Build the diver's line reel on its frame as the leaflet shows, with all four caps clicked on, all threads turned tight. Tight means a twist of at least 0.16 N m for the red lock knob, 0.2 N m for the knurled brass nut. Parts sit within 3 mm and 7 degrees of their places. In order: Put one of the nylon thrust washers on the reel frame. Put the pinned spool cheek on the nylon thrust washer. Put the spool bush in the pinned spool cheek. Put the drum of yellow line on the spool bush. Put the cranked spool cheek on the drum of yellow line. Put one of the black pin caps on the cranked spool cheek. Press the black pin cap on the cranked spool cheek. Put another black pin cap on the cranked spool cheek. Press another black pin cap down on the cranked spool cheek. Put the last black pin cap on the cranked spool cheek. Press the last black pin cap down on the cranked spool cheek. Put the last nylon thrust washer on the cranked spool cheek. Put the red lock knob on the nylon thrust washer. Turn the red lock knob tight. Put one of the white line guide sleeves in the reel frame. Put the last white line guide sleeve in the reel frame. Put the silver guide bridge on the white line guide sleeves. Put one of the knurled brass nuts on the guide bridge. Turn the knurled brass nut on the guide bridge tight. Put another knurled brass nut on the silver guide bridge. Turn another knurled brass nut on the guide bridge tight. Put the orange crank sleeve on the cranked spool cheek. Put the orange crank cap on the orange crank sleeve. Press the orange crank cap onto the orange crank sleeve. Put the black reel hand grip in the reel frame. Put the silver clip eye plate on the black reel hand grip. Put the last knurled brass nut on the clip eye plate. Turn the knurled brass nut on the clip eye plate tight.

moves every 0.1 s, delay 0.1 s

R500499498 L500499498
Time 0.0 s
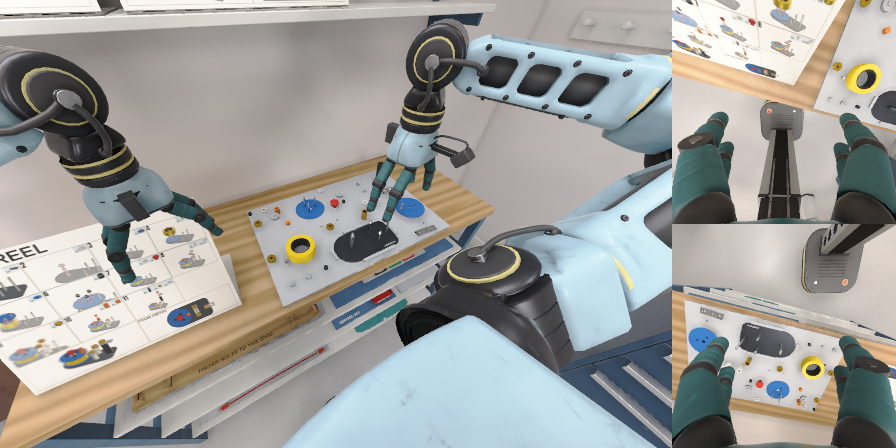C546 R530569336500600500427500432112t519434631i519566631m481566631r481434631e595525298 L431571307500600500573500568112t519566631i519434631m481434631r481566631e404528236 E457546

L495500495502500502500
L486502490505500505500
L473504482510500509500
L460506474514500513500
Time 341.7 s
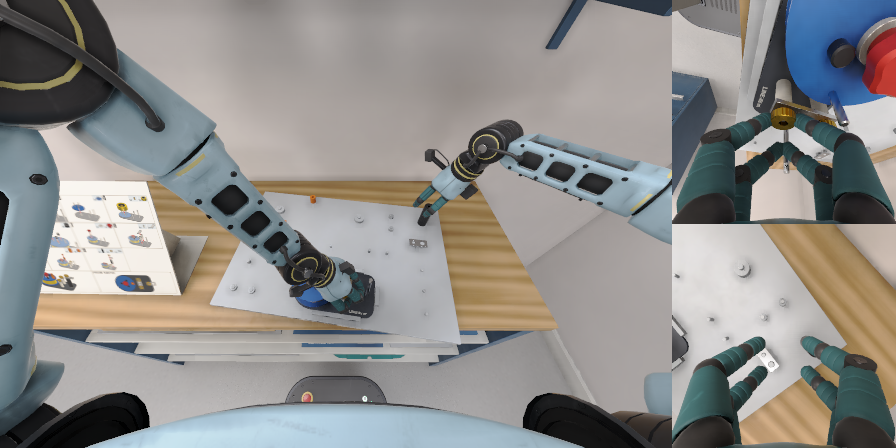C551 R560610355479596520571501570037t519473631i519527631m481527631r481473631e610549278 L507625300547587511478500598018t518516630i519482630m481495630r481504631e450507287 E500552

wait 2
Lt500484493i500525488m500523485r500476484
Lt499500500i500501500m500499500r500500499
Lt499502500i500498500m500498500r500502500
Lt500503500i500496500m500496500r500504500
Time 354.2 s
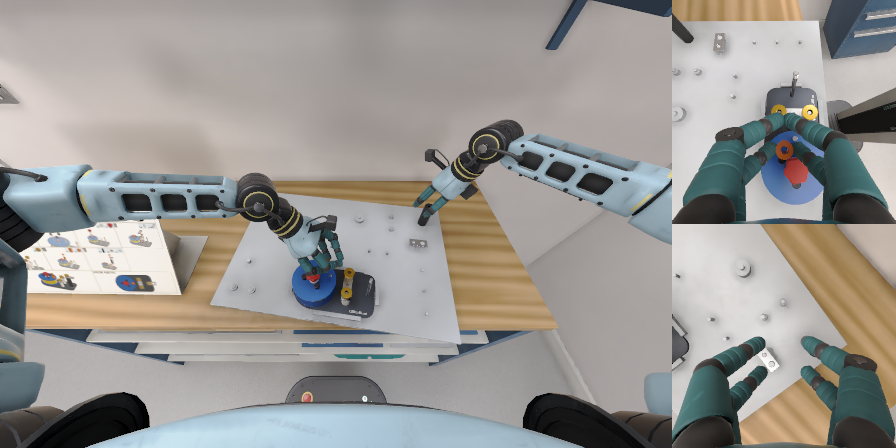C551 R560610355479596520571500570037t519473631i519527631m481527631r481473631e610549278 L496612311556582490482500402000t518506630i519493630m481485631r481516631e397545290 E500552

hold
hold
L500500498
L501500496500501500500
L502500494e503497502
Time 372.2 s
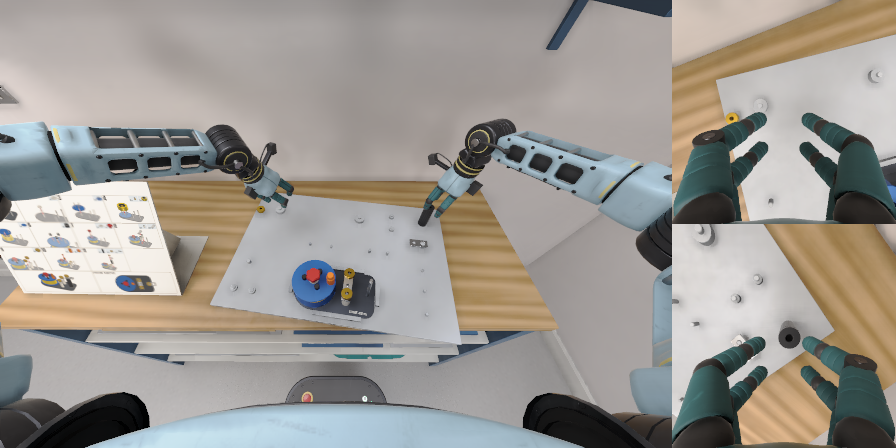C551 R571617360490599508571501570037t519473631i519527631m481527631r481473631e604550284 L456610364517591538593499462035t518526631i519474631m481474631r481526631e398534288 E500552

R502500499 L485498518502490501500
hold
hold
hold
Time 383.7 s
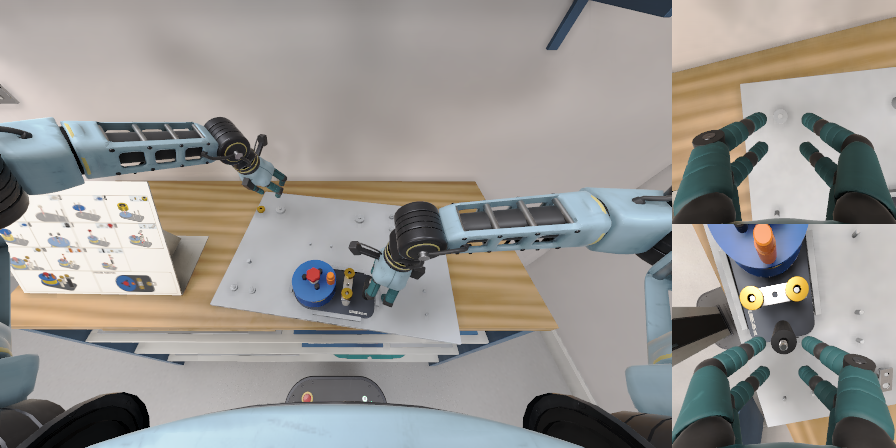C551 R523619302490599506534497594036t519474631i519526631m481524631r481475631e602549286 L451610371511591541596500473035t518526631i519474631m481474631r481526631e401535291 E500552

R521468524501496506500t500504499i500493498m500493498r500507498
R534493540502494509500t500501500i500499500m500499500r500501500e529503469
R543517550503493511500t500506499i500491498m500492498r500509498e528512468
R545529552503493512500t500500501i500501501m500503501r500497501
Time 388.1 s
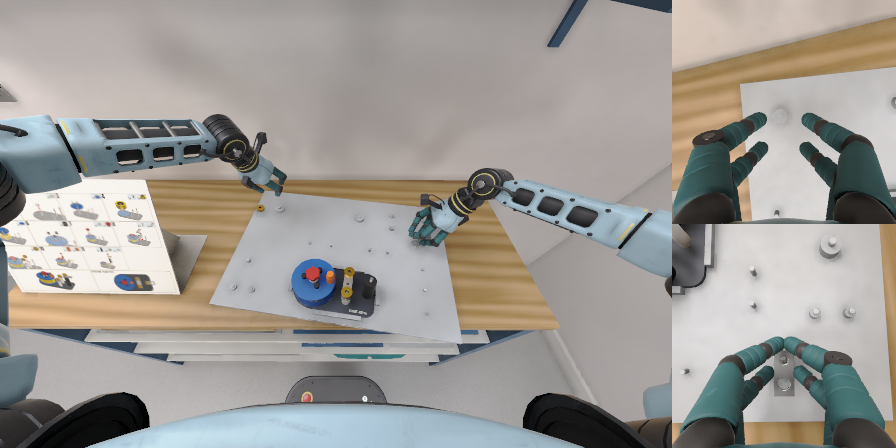C551 R556629343458590507515500599000t519494630i519507631m481518631r481481631e613557274 L451608371511591541596500473035t518526631i519474631m481474631r481526631e401534290 E500552

hold
R500499499
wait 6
R493495492
R484491484
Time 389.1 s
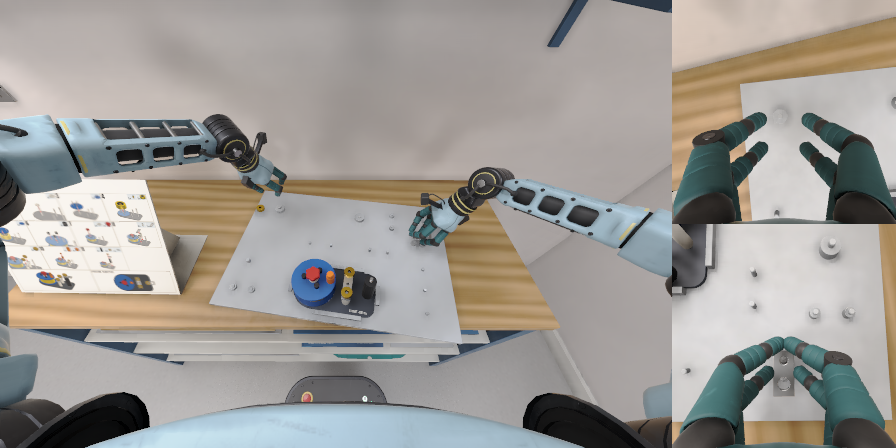C551 R556629343458590507515500599000t519494630i519507631m481518631r481481631e613557273 L451608371511591541596500473035t518526631i519474631m481474631r481526631e401534290 E500552

R473485472
R464481462500500501500
R457477454500500502500
R453475450
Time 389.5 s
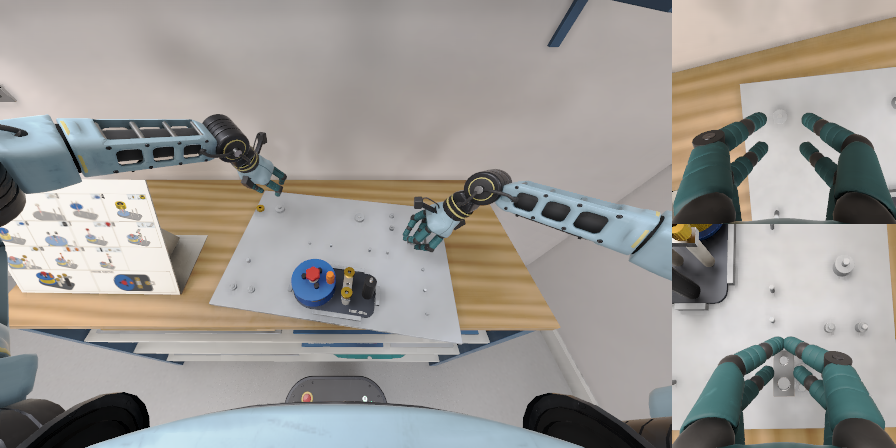C551 R548624335458590507515499599000t519494630i519507631m481518631r481481631e615556270 L451608371511591541596500473035t518526631i519474631m481474631r481526631e401534290 E500552

R451474448500499502500e503490497
R451474449501499502500
R453477451
R458482455500500502500
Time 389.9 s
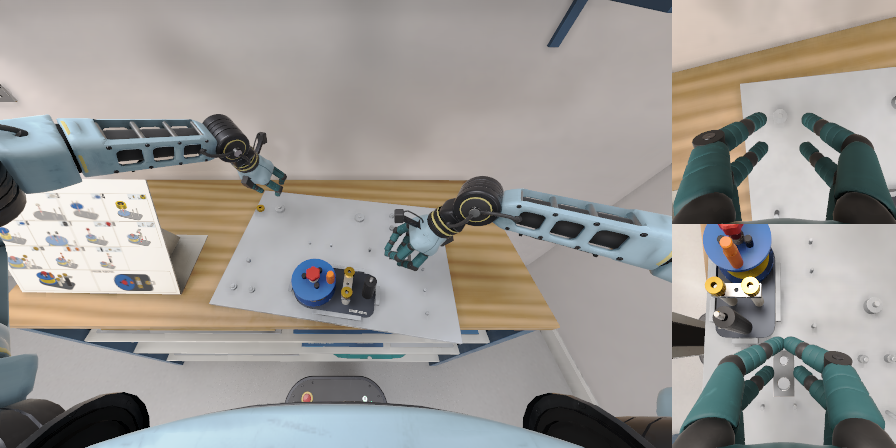C551 R529614316456589509515498599000t519494630i519507631m481518631r481481631e616552269 L451608371511591541596500473035t518526631i519474631m481474631r481526631e401534291 E500552

R468491465
R478499476i500497499
R488503487
R495502494500499501500
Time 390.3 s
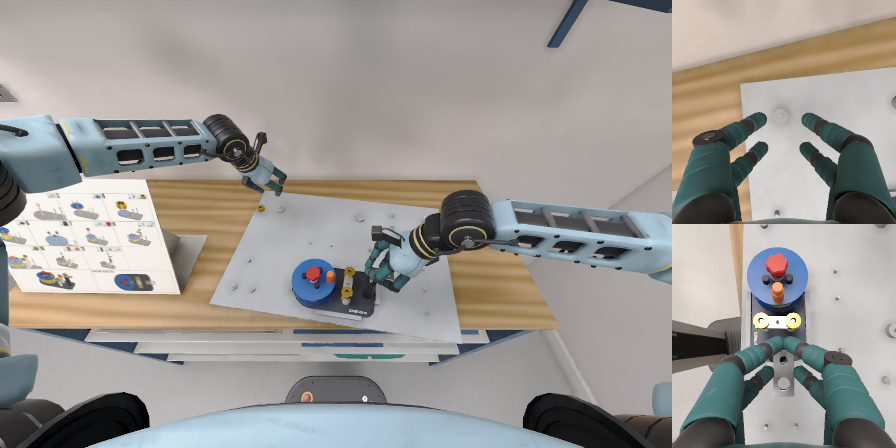C551 R519611305455589509516498599000t519494630i519507631m481518631r481481631e614552272 L451608371511591541596500473035t518526631i519474631m481474631r481526631e401534291 E500552

Rt500501499
hold
Rt500502499
hold
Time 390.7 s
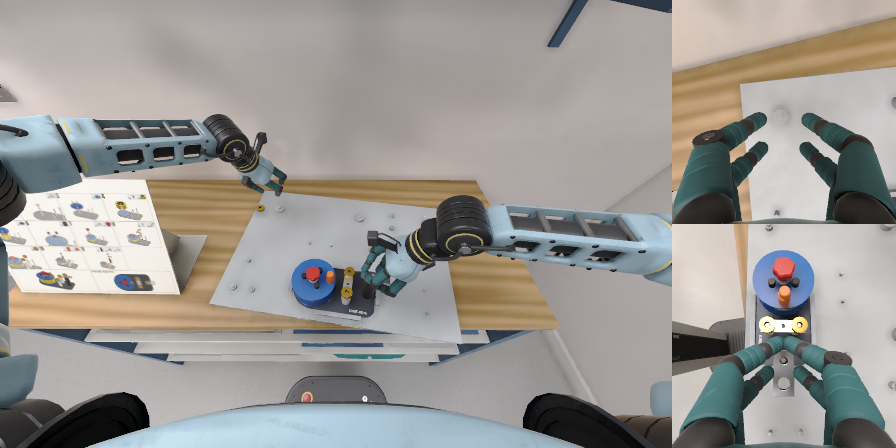C551 R518612304454589508515498599000t519493630i519507631m481518631r481481631e614552273 L451608371511591541596500473035t518526631i519474631m481474631r481526631e401534290 E500552

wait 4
R500500499
R501502499
R501503499
R500505499
R500505499
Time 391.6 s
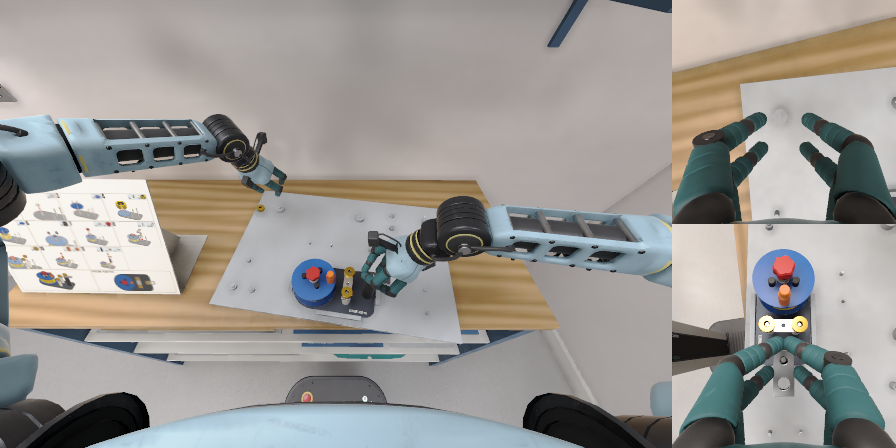C551 R518613304454589508515498599000t519494630i519507631m481518631r481481631e614552272 L451608371511591541596500473035t518526631i519474631m481474631r481526631e401534290 E500552

R500506498
R500505498
R500505499
R500505499
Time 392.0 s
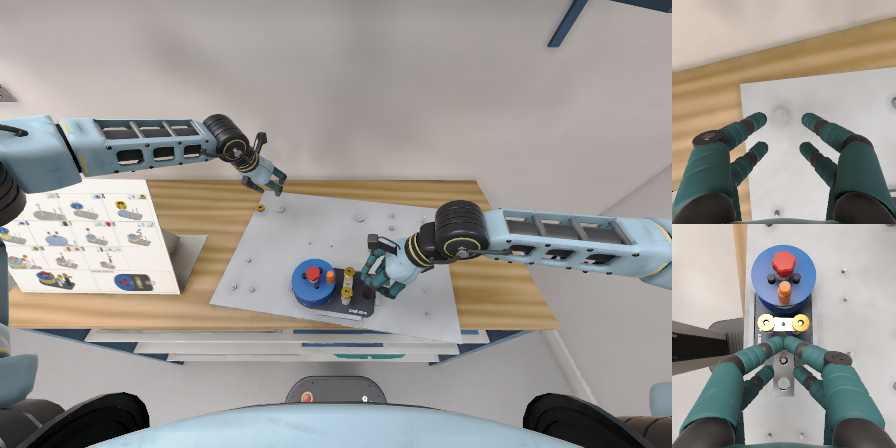C551 R518615304454589508515498599000t519494630i519507631m481518631r481481631e614553272 L451608371511591541596500473035t518526631i519474631m481474631r481526631e401534290 E500552

R500505499
hold
hold
hold
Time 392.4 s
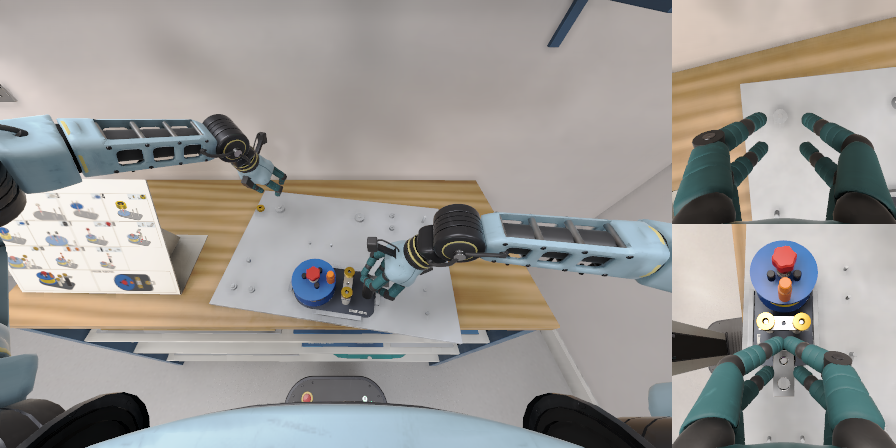C551 R518616304454589508515498599000t519494630i519507631m481518631r481481631e614554273 L451608371511591541596500473035t518526631i519474631m481474631r481526631e401534290 E500552

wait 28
Rt500499500i500500499m500497499r500504499
Rt500492501i500507500m500501500r500500499
Rt500485501i500514500m500504500r500497500
Rt500485501i500515501m500505500r500496500
Rr500496500
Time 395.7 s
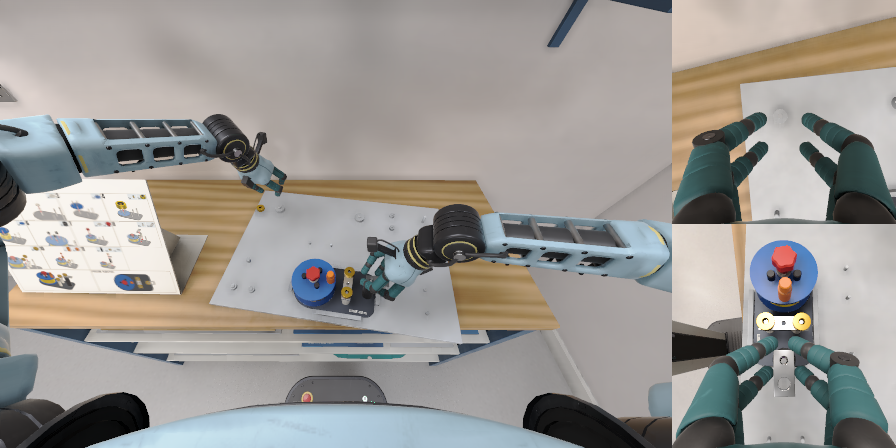C551 R518616304454589508515498599015t519483631i519515631m481520631r481480631e614554273 L451608371511591541596500473035t518526631i519474631m481474631r481526631e401534290 E500552

Rt500496500
Rr500499500
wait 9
R500493499
R502483500500501500500
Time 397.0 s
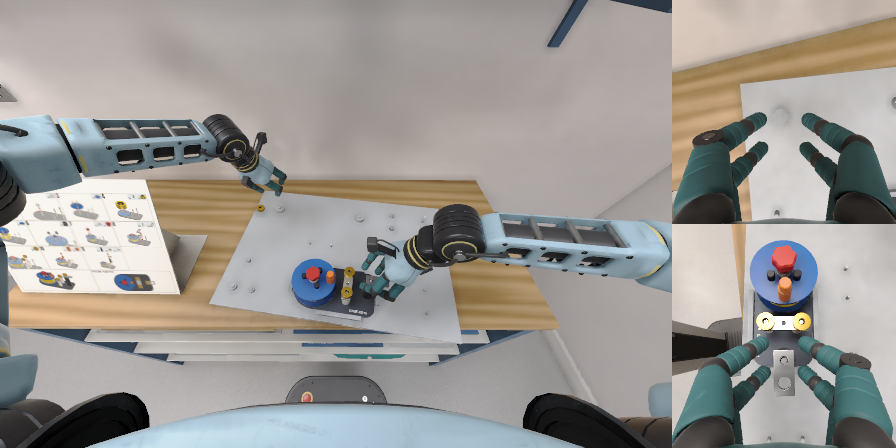C551 R518616304454589508515498599029t519477631i519523631m481523631r481477631e614554273 L451608371511591541596500473035t518526631i519474631m481474631r481526631e401534290 E500552

R515479505500506500500 L495503501500495500500
R534481511500514500500 L489510505500488500500
R551486517499521499500 L480520511500477500500e507513508
R562489521498525499500 L472528516500467500500e512519512
